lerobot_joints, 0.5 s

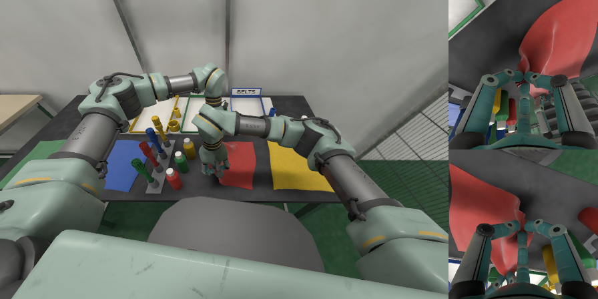R joints 75 0 -83 102 -147 123 153, 385 88 885, 0 0 -100, 11 99 0, 7, tips 0 -14 144, 9 5 143, -9 4 142. L joints 87 22 -94 76 -114 110 -64, 523 107 904, -25 -6 -97, 15 -99 2, 5, tips 0 11 143, 9 -3 142, -11 -3 143. Torso joints 356. Base. Head 8 52. Camera 101 12 1383, 61 9 -79, 14 -99 0
{"right_j1.pos": 74.6, "right_j2.pos": 0.4, "right_j3.pos": -83.3, "right_j4.pos": 101.5, "right_j5.pos": -147.2, "right_j6.pos": 123.2, "right_j7.pos": 152.8, "right_grip.pos": 5, "right_thumb_x.pos": 0.0, "right_thumb_y.pos": -13.9, "right_thumb_z.pos": 144.3, "right_index_x.pos": 9.1, "right_index_y.pos": 5.1, "right_index_z.pos": 142.5, "right_middle_x.pos": -9.0, "right_middle_y.pos": 3.8, "right_middle_z.pos": 141.7, "left_j1.pos": 87.2, "left_j2.pos": 22.1, "left_j3.pos": -93.7, "left_j4.pos": 75.9, "left_j5.pos": -113.6, "left_j6.pos": 110.2, "left_j7.pos": -63.8, "left_grip.pos": 3, "left_thumb_x.pos": 0.0, "left_thumb_y.pos": 10.6, "left_thumb_z.pos": 143.3, "left_index_x.pos": 9.0, "left_index_y.pos": -3.0, "left_index_z.pos": 142.3, "left_middle_x.pos": -10.7, "left_middle_y.pos": -2.6, "left_middle_z.pos": 143.3, "t1.pos": 356.0, "forward.pos": 0.0, "left.pos": 0.0, "turn_left.pos": 0.0, "pan.pos": 8.1, "tilt.pos": 52.0}

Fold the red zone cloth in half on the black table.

{"right_j1.pos": 75.9, "right_j2.pos": 5.0, "right_j3.pos": -82.3, "right_j4.pos": 106.3, "right_j5.pos": -145.7, "right_j6.pos": 124.4, "right_j7.pos": 152.4, "right_grip.pos": 5, "right_thumb_x.pos": 0.0, "right_thumb_y.pos": 5.7, "right_thumb_z.pos": 132.7, "right_index_x.pos": -12.4, "right_index_y.pos": -6.6, "right_index_z.pos": 126.7, "right_middle_x.pos": 12.6, "right_middle_y.pos": -7.1, "right_middle_z.pos": 126.1, "left_j1.pos": 88.8, "left_j2.pos": 16.4, "left_j3.pos": -93.4, "left_j4.pos": 71.8, "left_j5.pos": -112.6, "left_j6.pos": 111.6, "left_j7.pos": -62.8, "left_grip.pos": 7, "left_thumb_x.pos": 0.0, "left_thumb_y.pos": -7.0, "left_thumb_z.pos": 132.3, "left_index_x.pos": -13.6, "left_index_y.pos": 7.4, "left_index_z.pos": 126.2, "left_middle_x.pos": 15.0, "left_middle_y.pos": 8.7, "left_middle_z.pos": 124.5, "t1.pos": 356.0, "forward.pos": 0.0, "left.pos": 0.0, "turn_left.pos": 0.0, "pan.pos": 8.0, "tilt.pos": 52.0}
